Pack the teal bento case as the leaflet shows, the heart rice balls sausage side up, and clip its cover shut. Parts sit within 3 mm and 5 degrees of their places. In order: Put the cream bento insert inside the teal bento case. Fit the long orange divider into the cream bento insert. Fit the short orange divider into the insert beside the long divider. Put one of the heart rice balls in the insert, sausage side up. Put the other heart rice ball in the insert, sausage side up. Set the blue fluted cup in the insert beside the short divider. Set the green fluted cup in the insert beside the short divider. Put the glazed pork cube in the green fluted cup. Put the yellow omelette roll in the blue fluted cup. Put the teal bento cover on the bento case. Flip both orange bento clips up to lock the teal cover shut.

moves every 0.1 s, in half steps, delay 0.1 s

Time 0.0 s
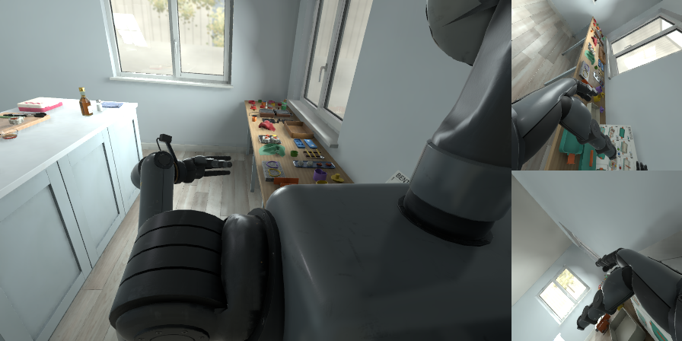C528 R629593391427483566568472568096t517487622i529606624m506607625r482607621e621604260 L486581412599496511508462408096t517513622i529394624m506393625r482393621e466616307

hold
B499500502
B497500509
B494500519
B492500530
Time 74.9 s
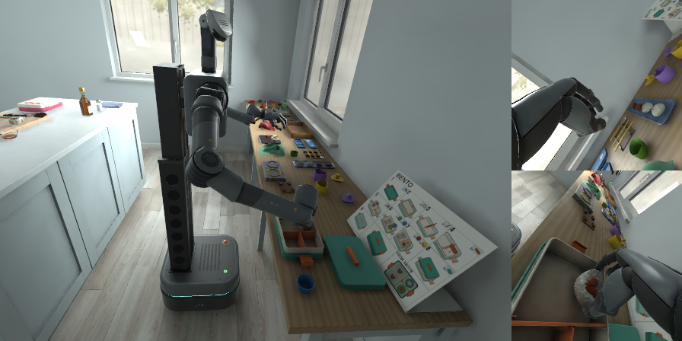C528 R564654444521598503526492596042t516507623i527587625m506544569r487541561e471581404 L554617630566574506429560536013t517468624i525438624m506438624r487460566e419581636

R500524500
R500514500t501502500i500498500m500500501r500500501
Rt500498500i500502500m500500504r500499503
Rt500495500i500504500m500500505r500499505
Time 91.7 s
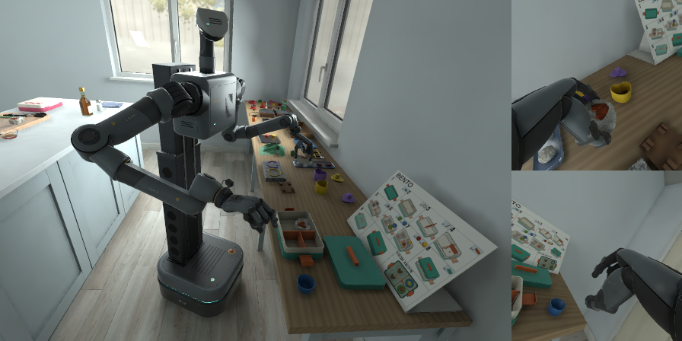C528 R514617385561574473561434456023t517520624i526574625m506544575r487540567e388574416 L579633549492594467401497514042t516493623i527414625m506456569r487459561e475618592

B500500443
R501500501 B500500453
B500500464
R503498500 B500500476
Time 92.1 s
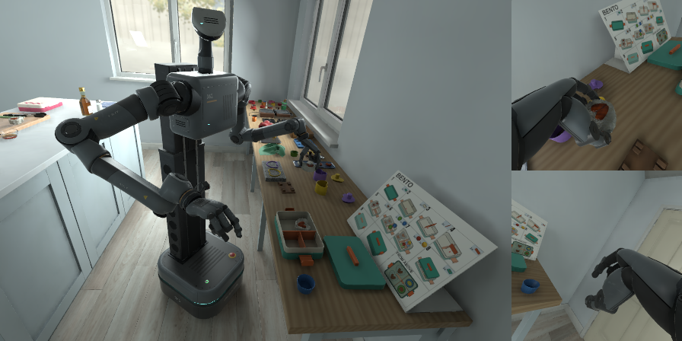C528 R491617375556574463553434447023t517520624i526574625m506544575r487540567e370574427 L581633527487594469405497530042t516493623i527414625m506456569r487459561e487618586

R503498500 L500500503 B500500489
R503500503500498500500 L502500504
hold
hold
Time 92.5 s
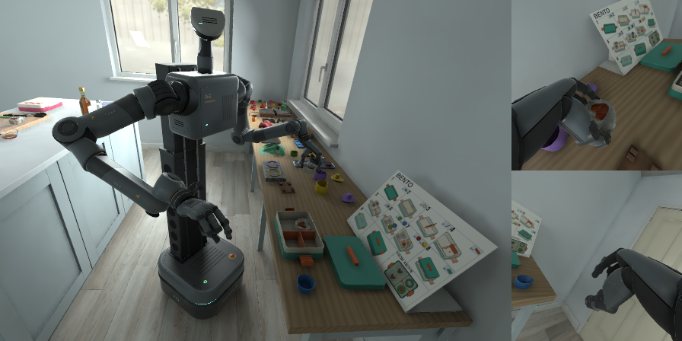C528 R487617374555574462551434445023t517520624i526574625m506544575r487540567e366574430 L581633522486594469406497533041t516493623i527414625m506456569r487459561e490618584

hold
hold
L493500483500508500500
L487504467500516500500
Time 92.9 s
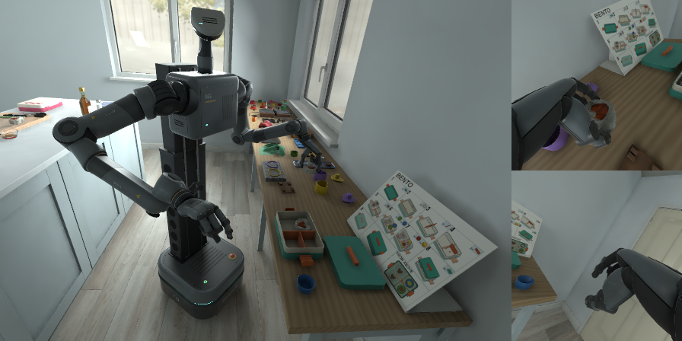C528 R487617374555574462552434446023t517520624i526574625m506544575r487540567e366574430 L581633523486594469406497533041t516493623i527414625m506456569r487459561e490618584

L478506446500524500500
L473506428500532500500
L466508411500542500500
L460510398499548501500
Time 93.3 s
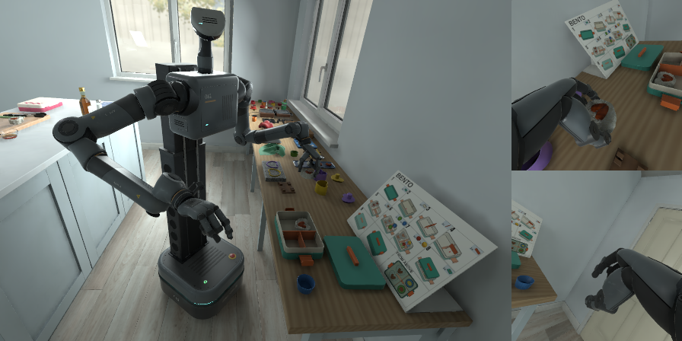C528 R487617374555574462552434446023t517520624i526574625m506544575r487540567e366574430 L576634510480594473415497552041t516493623i527414625m506456569r487459561e493618583

L458512391499550501500
L458510388500552500500
L456510389500552500500e556498448
L456510389499552501500e554496439
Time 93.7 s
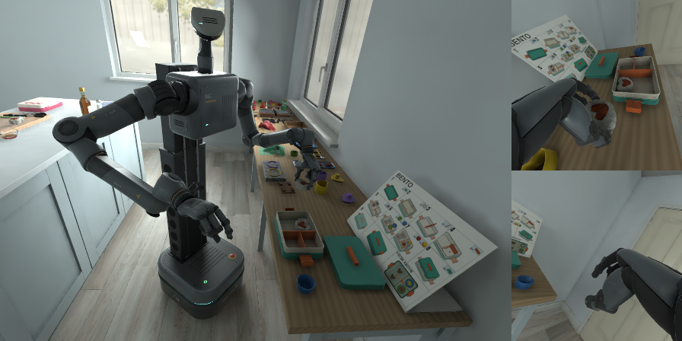C528 R487617374555574462552434446023t517520624i526574625m506544575r487540567e366574430 L568637489472594481436496577041t516493623i527414625m506456569r487459561e505618577

L455510388499552501500e557492433
L455510388499550499500e556488427
L456510389499550499500e553482419
L457512395499548501500
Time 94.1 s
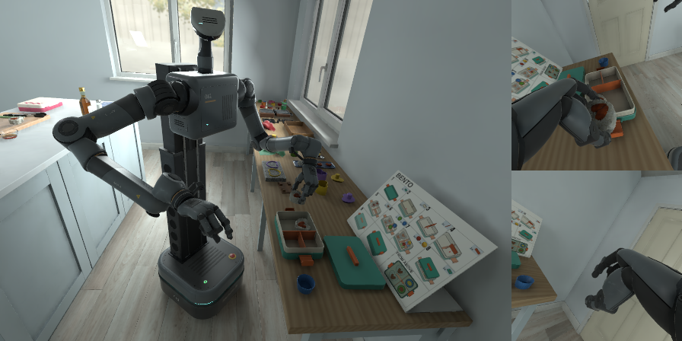C528 R487617374555574462552434446023t517520624i526574625m506544575r487540567e366574430 L557640463466594495475496597041t516493623i527414625m506456569r487459561e518616562

L462516407499542501500
L470520425500532500500
L480526450499522499500
L487528472497512500500e511490478
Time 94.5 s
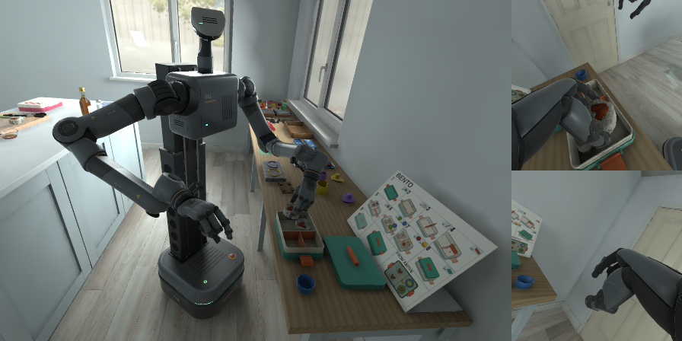C528 R487617374555574462552434445023t517520624i526574625m506544575r487540567e366574430 L549644445466594506504496600041t516493623i527414625m506456569r487459561e527611545

L495518488499506501500e508494494
L500506497e504498498
Le499500501
hold
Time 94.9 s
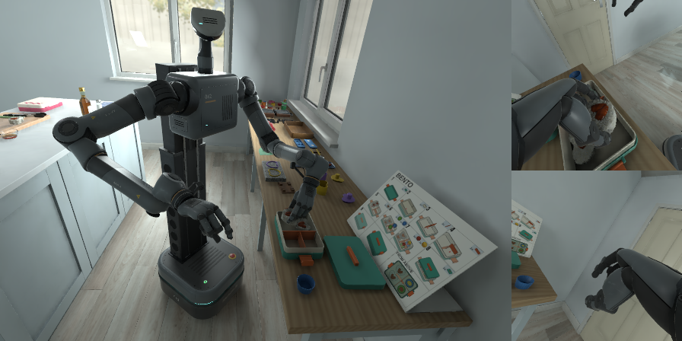C528 R487617374555574462552434446023t517520624i526574625m506544575r487540567e366574430 L548647442466594506509496600041t516493623i527414625m506456569r487459561e528609542

hold
hold
L497512503501500499500
L496524504504500498500
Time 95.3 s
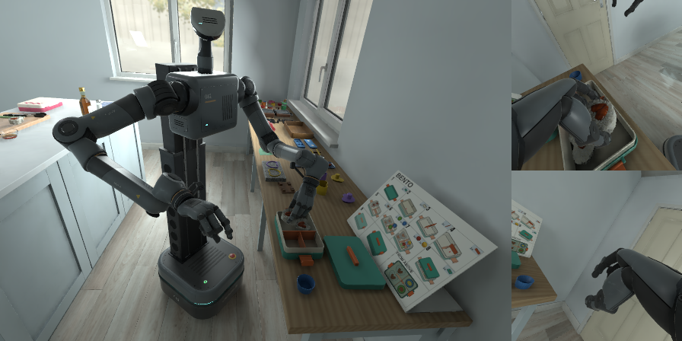C528 R487617374555574462552434446023t517520624i526574625m506544575r487540567e366574430 L548647442466594506508496600041t516493623i527414625m506456569r487459561e528609542

L495536503504500498500
L497540500
L500538500
L501530501
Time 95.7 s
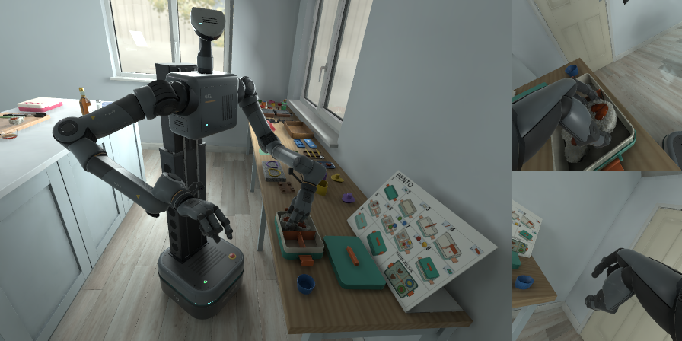C528 R487617374555574462552434446023t517520624i526574625m506544575r487540567e366574430 L547655443467594508508494599041t516493623i527414625m506456569r487459561e527610542

L499524501
L499520501e507496504
Lt501498500i500501500m500500501r500501502
L503502500t500502500i500498500m500500504r500501504
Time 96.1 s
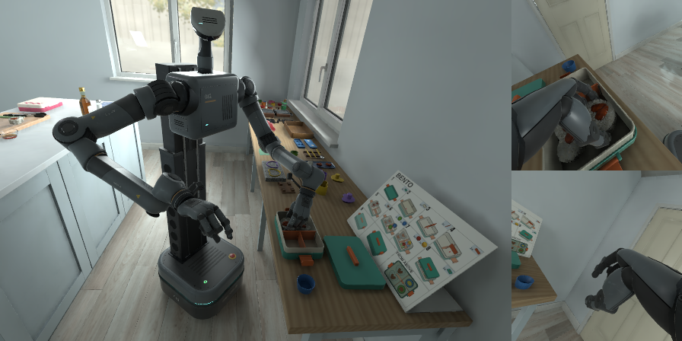C528 R487617374555574462552434446023t517520624i526574625m506544575r487540567e366574430 L547660443467594508508494599041t516493623i527414625m506456569r487459561e527610542

Lt500505500i500496500m500500505r500501505
Lt500505500i500496500m500500505r500500504
hold
Lm500500501r500500501
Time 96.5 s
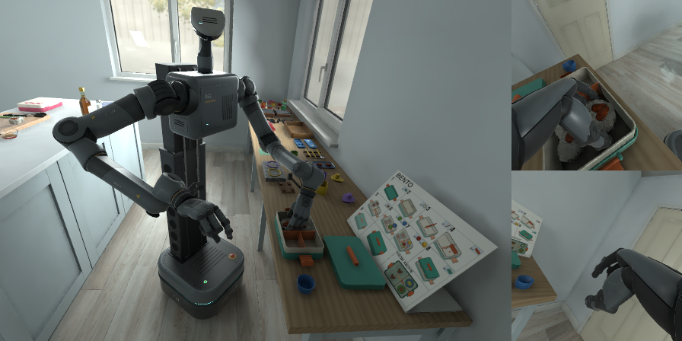C528 R487617374555574462552434446023t517520624i526574625m506544575r487540567e366574430 L548660443467594508508494599048t516498623i528410625m506456574r487460566e528610542

hold
L499498501
L499486501
L500474500
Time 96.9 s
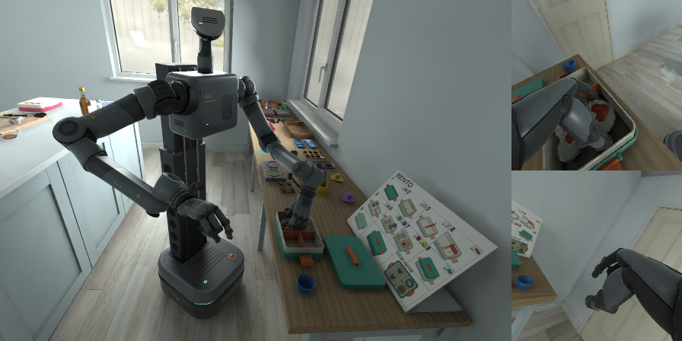C528 R487617374555574462552434446023t517520624i526574625m506544575r487540567e366574430 L547660443467594508508494599049t516498623i528409625m506456575r487460567e527610542

L500468500
L501472501
L501482501
hold
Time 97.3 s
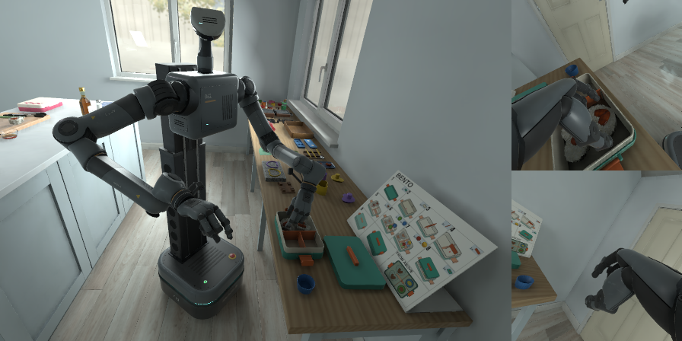C528 R487617374555574462552434446023t517520624i526574625m506544575r487540567e366574430 L548654443467594508508494600049t516498623i528409625m506456575r487460567e528609543

hold
hold
R523506501506506500500t500494500i500506500 L500474503500498500500
R547514501511512502500t500488500i501511500 L505450510500496497500
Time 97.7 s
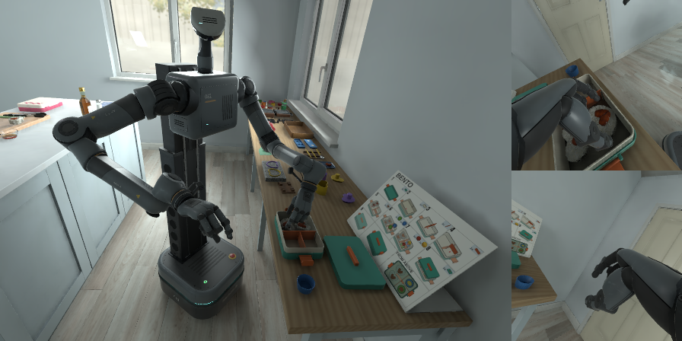C528 R487617374555575462551434445023t517520624i526574625m506544575r487540567e366574430 L547653443467594508508494599049t516498623i528409625m506456575r487460567e529609543

R575522500514522499500t500487500i501512500 L516438530498486487500
R598532501512530495500 L526438549494476479500
R612536506514534493500e620608470 L530448566488468471500
R620536510520534496500e638608486 L531462570484466464500
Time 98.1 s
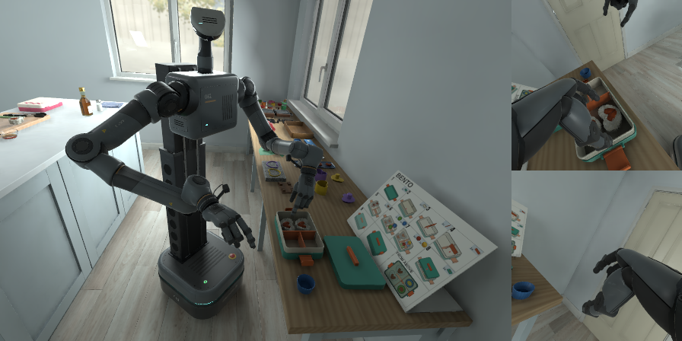C528 R505623374550577460538439430042t517507624i527586625m506544575r487540567e380582420 L552640450478597501494497600049t516498623i528409625m506456575r487460567e528611551

R617534507527534505500e648588492 L530470569478466462500
R609534503535532515500e653562493 L528474565475468462500
R595534501540526524500 L527478564471468464500
R585532500541524529500 L525480562468470464500
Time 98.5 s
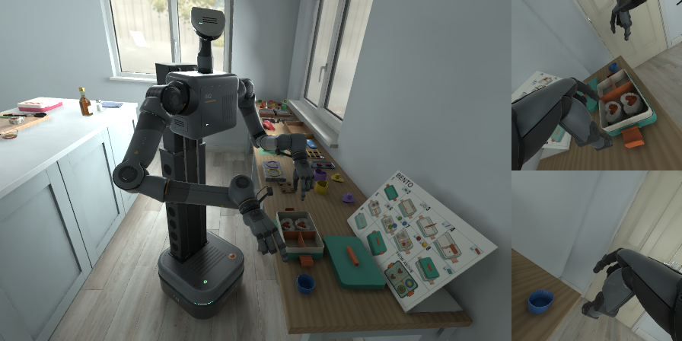C528 R528631375536588468522458412043t517506624i527586625m506544575r487540567e411601417 L559633464507598483472519594049t516498623i528409625m506456575r487460567e516616571

R579532501539524532500 L527480564467470465500
R577536501536524532500 L530480566465468467500
R574544501531524528500 L534480573463466470500
R564550500523522523500 L539480580462466477500
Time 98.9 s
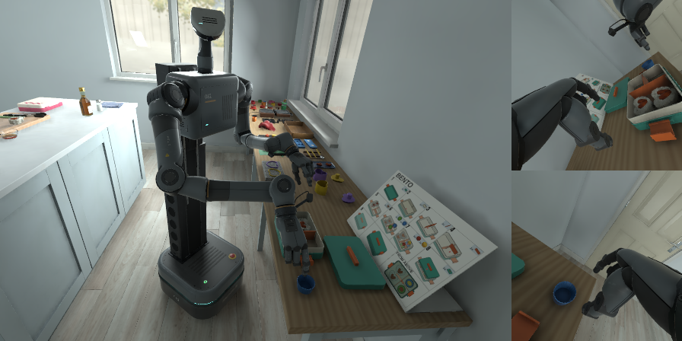C528 R544639376510599490511489401043t517506624i527586625m506544575r487540567e443602419 L566628478537586464460549577049t516498623i528409625m506456575r487460567e493618584

R543548500512514513500 L545480591462464485500
R520540499505508507500 L554480601464460495500
R505526497 L559482608471458512500
L562482608477456525500e471500472
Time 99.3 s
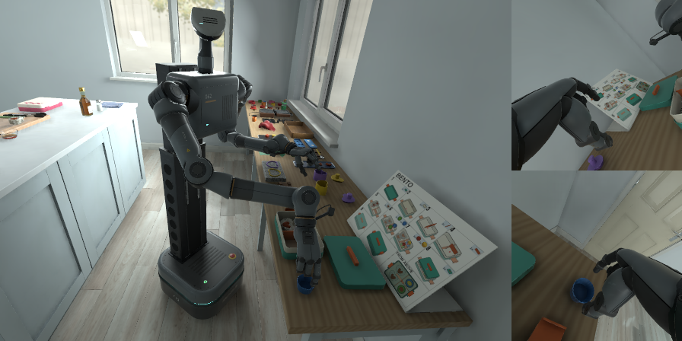C528 R552648376500600499503499400043t517506624i527586625m506544575r487540567e463597424 L576623495553572456449569551049t516498623i528409625m506456575r487460567e469616583

R501504499 L565484608482456532500e504504493
L565484605483456531500e526504515
L558486597483460522500e528500525
L548486582481466513500e521496524
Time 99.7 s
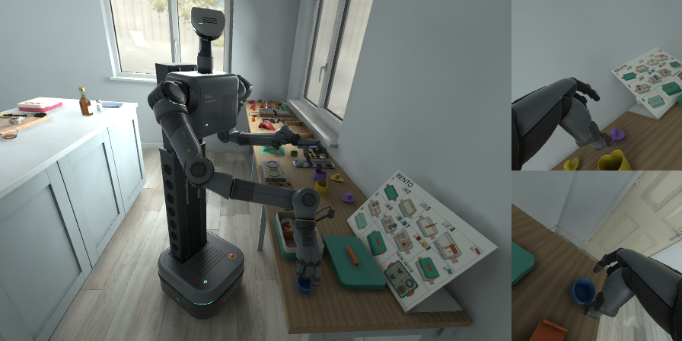C528 R552650376500600499502499400043t517506624i527586625m506544575r487540567e464597425 L590619520551577462422560517049t516498623i528409625m506456575r487460567e469616582

L533490559482476505500e511496515
L521494537487484499500e503498508
L510496519493490499500e502498507
Le502498507
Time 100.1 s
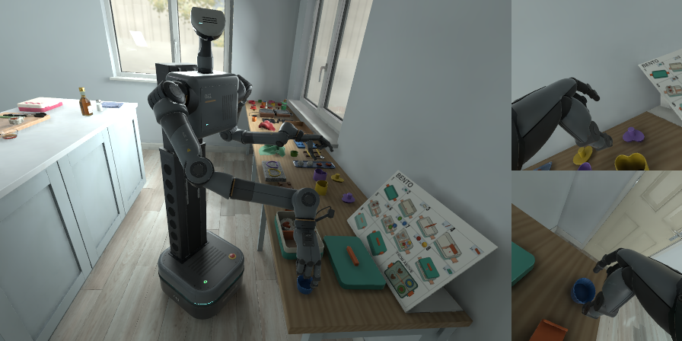C528 R552650376500600499502499400043t517506624i527586625m506544575r487540567e463597425 L597617531554575461419558499049t516498623i528409625m506456575r487460567e472615587

hold
hold
hold
R501512499501500499500
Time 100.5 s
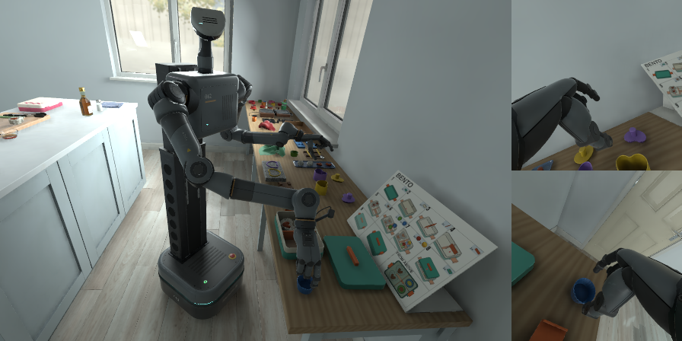C528 R552650376500600499502499400043t517506624i527586625m506544575r487540567e463597425 L597616532555574462419558497049t516498623i528409625m506456575r487460567e473615588

R500524497
R499528499
R500526500
R500524500
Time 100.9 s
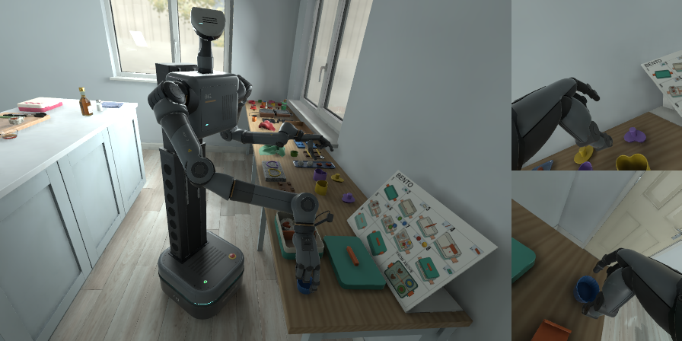C528 R552654375500600499502499400043t517506624i527586625m506544575r487540567e464597426 L597617532555574462419558497049t516498623i528409625m506456575r487460567e473615587

R500518500
R500510500
hold
hold
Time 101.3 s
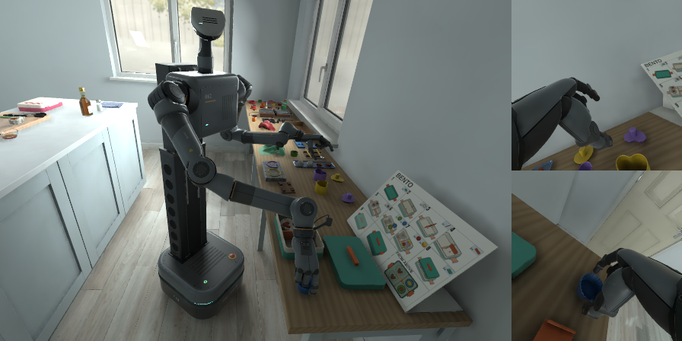C528 R552658375500600499502499400043t517506624i527586625m506544575r487540567e465597427 L597617532555574462419558497049t516498623i528409625m506456575r487460567e473615587

Rt500503500i500497500
Rt500509500i499491500
Rt500502500i500498500r500500499
Rt500504500i500497500m500500498r500500497
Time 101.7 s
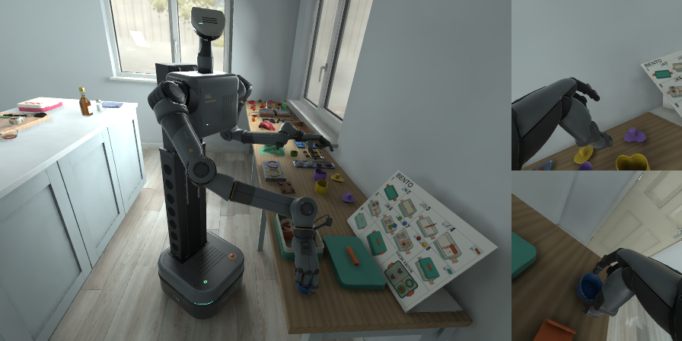C528 R552658375501600499502499400035t517511624i527581625m506544575r487540567e465597427 L597617532555574462419558497049t516498623i528409625m506456575r487460567e473615587

Rt500498500m500500499r500500499
Rt500502500i499495500m500500499r500500499
Rm500500498r500500498
Rt501503500i500496500m500500497
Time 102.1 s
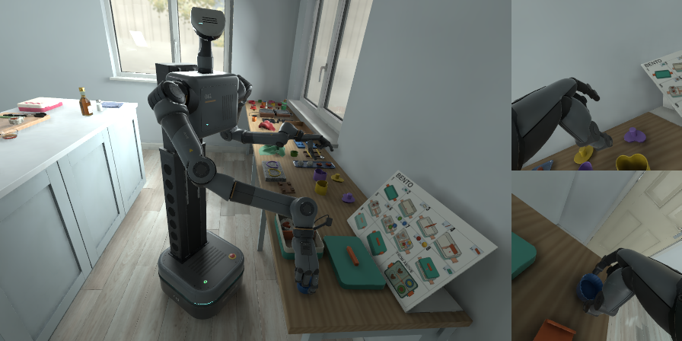C528 R552658375501600499502499400035t517510624i527580625m506544574r487540565e465597427 L597617532555574462419558497049t516498623i528409625m506456575r487460567e473615587

Rt501504500i500496500m500500497r500500497
Rm500500497r500501498
Rt500504500
hold
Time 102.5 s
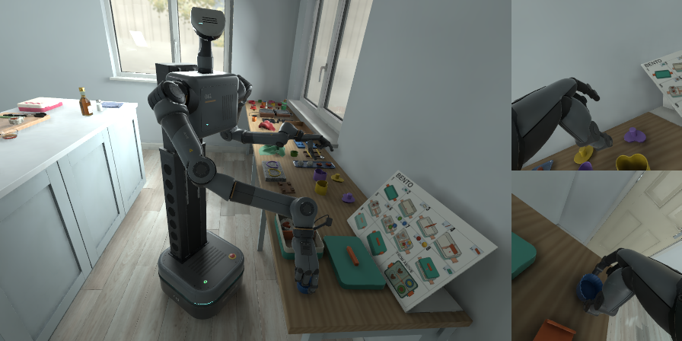C528 R552658375501600499502499400034t517511624i526579625m506544570r487541562e465597427 L597617532555574462419558497049t516498623i528409625m506456575r487460567e473615587

hold
R500478500
R500452500e489494482
R502434504500498500500e487492478
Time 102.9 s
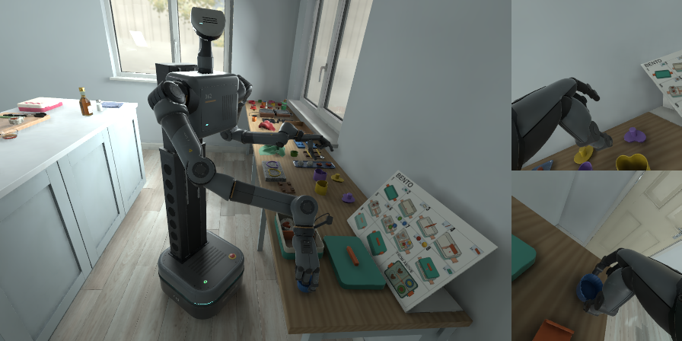C528 R552654375501600499502499400034t516511624i526579625m506544569r487541562e464597426 L597617532555574462419558497049t516498623i528409625m506456575r487460567e473615587

R504428514500494500500e489494482
R514436550500482500500e488502492
R527450588500468500500e487510502
R535472614501458501500e492516512
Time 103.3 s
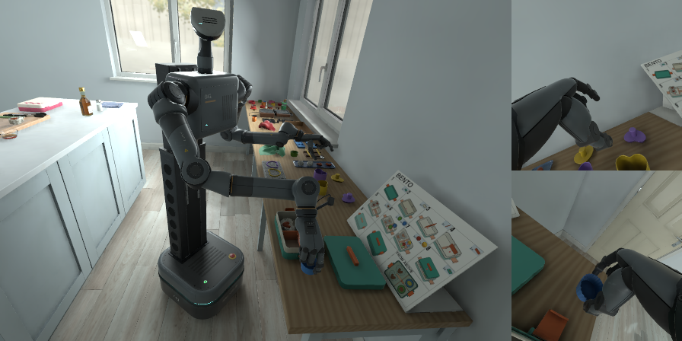C528 R554642380501600499508499400034t516511624i526579625m506544569r487541562e461597423 L597616532555574462419558497049t516498623i528409625m506456575r487460567e473615588

R537490621501456501500e498516517
R537504618500456500500e500514518
R533510604500462500500e503512518
R523518574500472500500e504510514 L500500500
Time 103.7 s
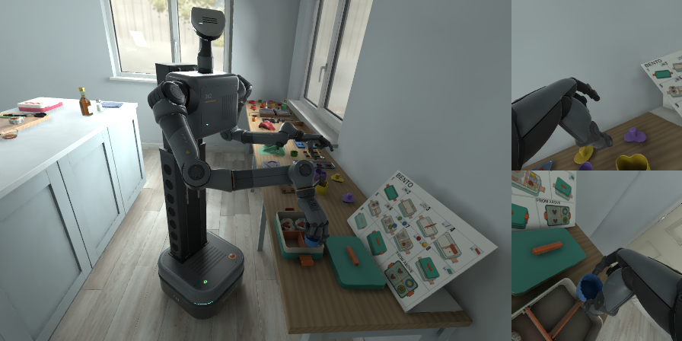C528 R562639408501600499542499409034t516511624i526579625m506544569r487541562e460600426 L597616532555574462419558497049t516498623i528409625m506456575r487460567e473615587

R514524544500484500500e501508511
R507518519501492499500
R502508507
hold
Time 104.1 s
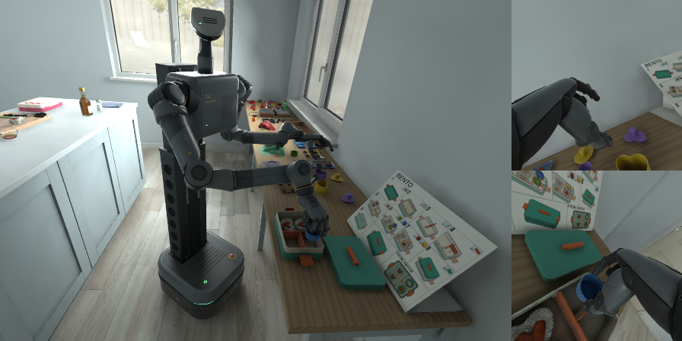C528 R565643417501600499552499415034t516511624i526579625m506544569r487541562e461602428 L597616532555574462419558497049t516498623i528409625m506456575r487460567e473615588

hold
hold
R499514499
R499528499501500499500
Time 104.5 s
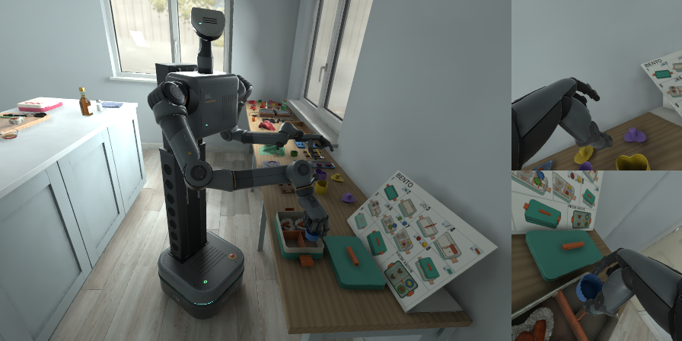C528 R565643417501600499552499415034t516511624i526579625m506544569r487541562e461602428 L597616532555574462419558497049t516498623i528409625m506456575r487460567e473615588

R499536499
R500538500
R500534500
R500528500
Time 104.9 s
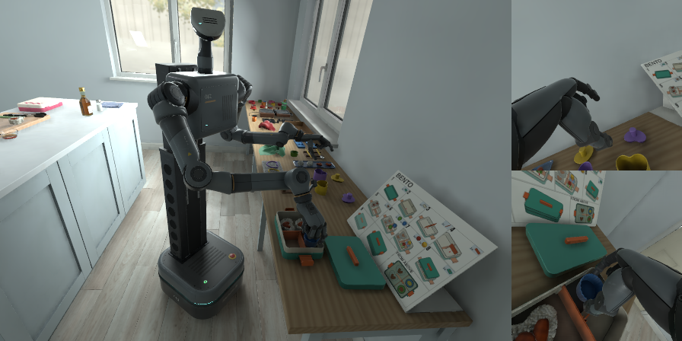C528 R565651417502600500552499415034t516511624i526579625m506544569r487541562e460603430 L597616532555574462419558497049t516498623i528409625m506456575r487460567e473615588

R500522500
R500516500t501503500
R500510500t500501500i500499500
Rt500499500i500501500
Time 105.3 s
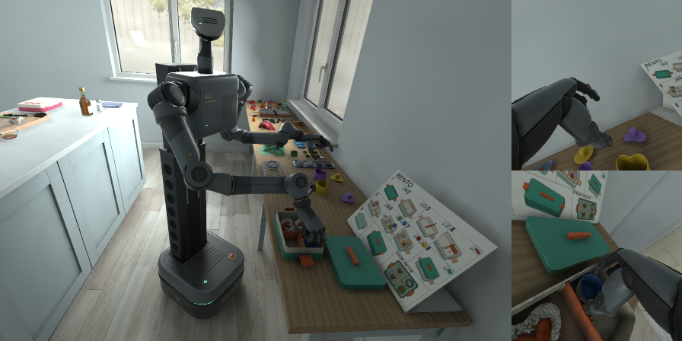C528 R565655416502600500552499415034t516511624i526579625m506544569r487541562e460604431 L597616532555574462419558497049t516498623i528409625m506456575r487460567e473615588

R499500501t500498500i500502500
Rt500498500i500502500
hold
Rt501500500i500502500m500500502r500500501
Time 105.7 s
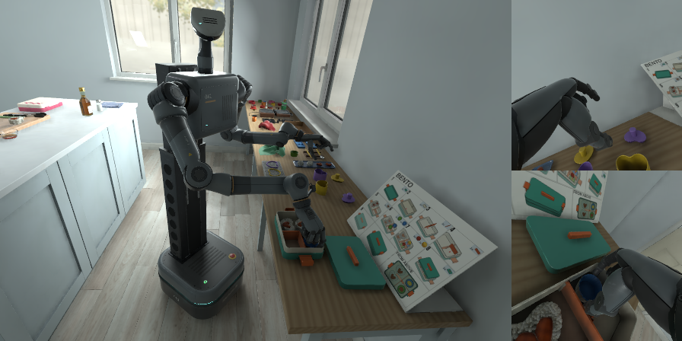C528 R565655417502600500552499415037t516509624i527581625m506544569r487541562e460604431 L597616532555574462419558497049t516498623i528409625m506456575r487460567e473615588

Rt500501500m500500503r500499503
R500498500
R500490500
R500482500i500501500
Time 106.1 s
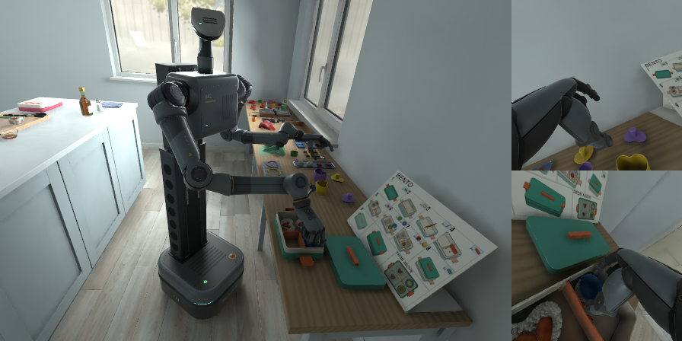C528 R565655417502600500552499415037t516510624i527582625m506544572r487540564e460604431 L597617532555574462419558497049t516498623i528409625m506456575r487460567e473615588

R500484500m500500501r500500501
Rm500500502
Rm500500502r500500502
hold
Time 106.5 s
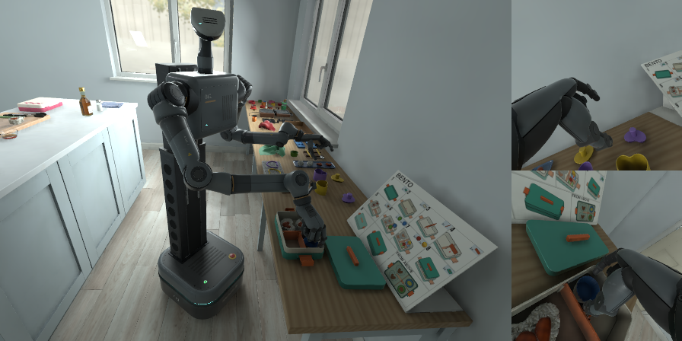C528 R565653417502600500552499415037t516510624i527583625m506544573r487540565e460604431 L597616532555574462419558497049t516498623i528409625m506456575r487460567e473615588

Rt501500500m500500501
hold
hold
R497476497 L497504524502496504500t501497500i500502500
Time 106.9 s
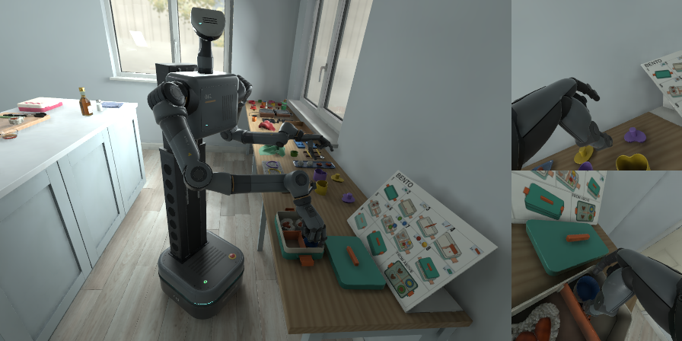C528 R565653417502600500552499415037t517510624i527583625m506544575r487540567e460604431 L597616532555574462419558497049t516498623i528409625m506456575r487460567e473615588

R487450494497502497500e486494482 L493510550503490508500t500497500
R461434481492506488500e453504469 L488514580509482505500t500495500i500504500m500500498r500500498e464482516
R433432467486508477500 L482516602514474499500t500498500m500501500r500501500e453480514
R415442457477512466500 L479516615521466492500t500496500i500504500m500500499r500500499e442478505
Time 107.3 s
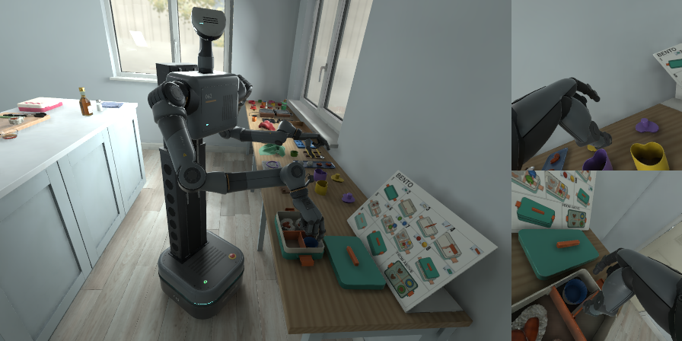C528 R560642414508600496550492414037t517510624i527583625m506544575r487540567e455604427 L596619545556578471417556491044t517495623i527412625m506456574r487460566e469613590

R408456456473512458500 L479516617523462486500t500500501i500501500m500500501r500500501e440482490
R407466458472512454500 L480520619522464484500t500501500e445482486
R408470456472512454500 L482524620516466490500t500501500i500499500e459478504
R402468454474512453500 L483528621509470502500e481466542
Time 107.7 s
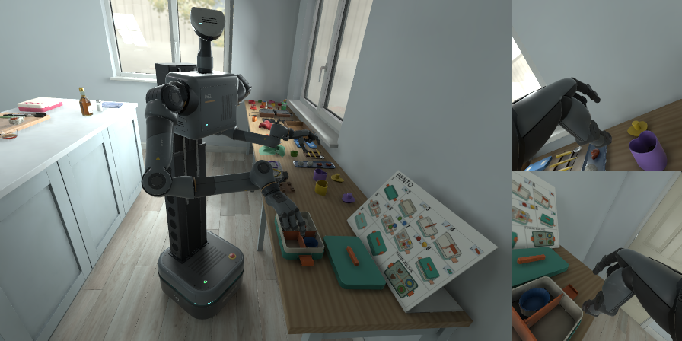C528 R541632404537590475535462414037t517510624i527583625m506544575r487540567e429607422 L591623572566575499427565480042t517494624i527414625m506456575r487460567e457608590

R395468450479512457500 L486528624499472513500e494462558
R390470446488512468500 L489528621490476526500e509454572
R387472440497512482500 L492530615484478539500
R387472438507512493500 L494532607482480548500
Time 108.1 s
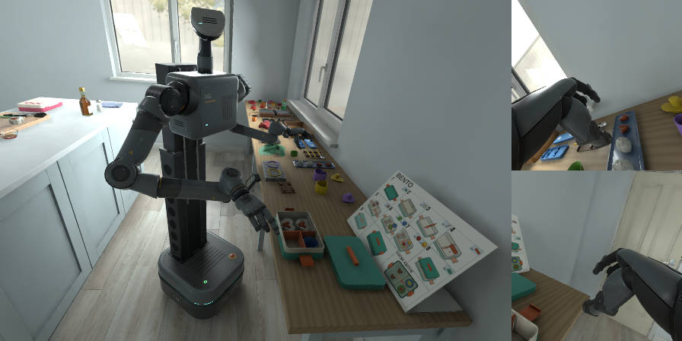C528 R522625394555574462517446418037t517510624i527583625m506544575r487540567e402602422 L588628596558581509426557466043t517494624i527413625m506456575r487460567e455600601

R390474437513512501500e405422496 L495532602481482552500
R397476441511512502500e416418498 L495534602481480552500e554434569
R406476446508512499500e428424509 L494536604486478549500e553478531
R428482461504510496500e446446516 L492546597493478542500e548502513
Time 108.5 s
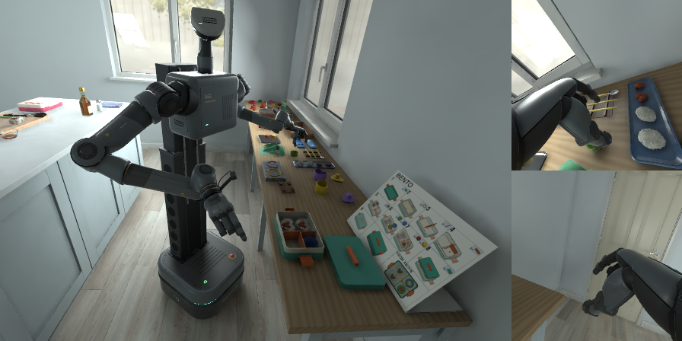C528 R496619379554576463508452412037t517510624i527583625m506544575r487540567e381586421 L585637622520598501418518446043t517494624i527413625m506456575r487460567e464584620

R452488473500506494500 L492556584498482530500
R475494486498504496500 L495556557501488517500
R491498495 L499546528503494508500
R497500497 L501526508
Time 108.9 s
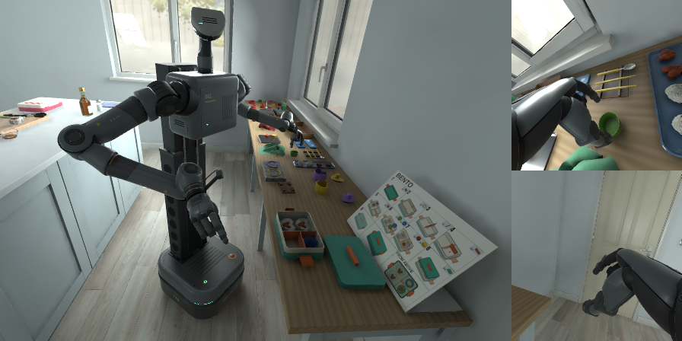C528 R487616375555574462503453412037t517510624i527583625m506544575r487540567e373578424 L583648638501600500422501437043t517494624i527413625m506456575r487460567e473585622

L500510500
hold
hold
hold
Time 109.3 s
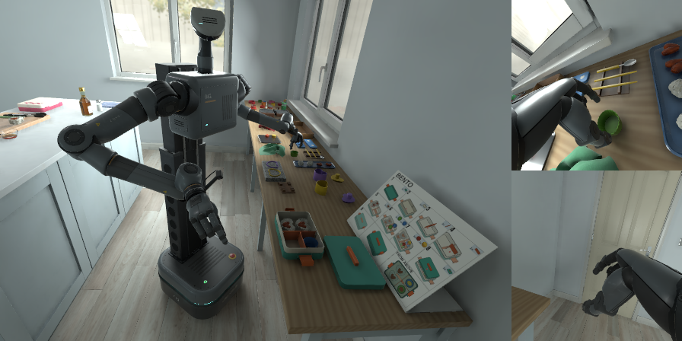C528 R487617374555574462503453412037t517510624i527583625m506544575r487540567e372578425 L583650638501600501423501437043t517494624i527413625m506456575r487460567e474586621

L497512503499498501500
L495524506
L496530504
L500530500
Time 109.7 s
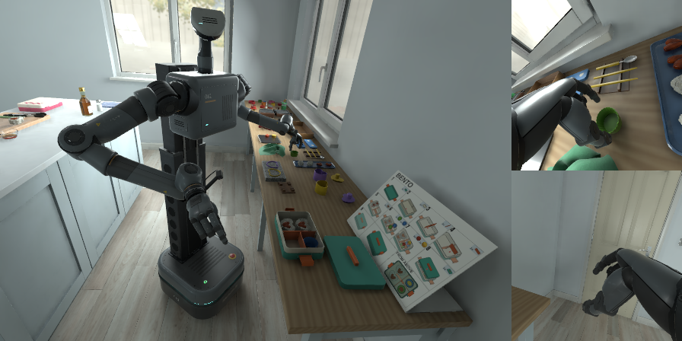C528 R487617374555574462503453412037t517510624i527583625m506544575r487540567e372578425 L582654639500600501423500436043t517494624i527413625m506456575r487460567e474587621

L500526500
L500520500
L500512500
hold
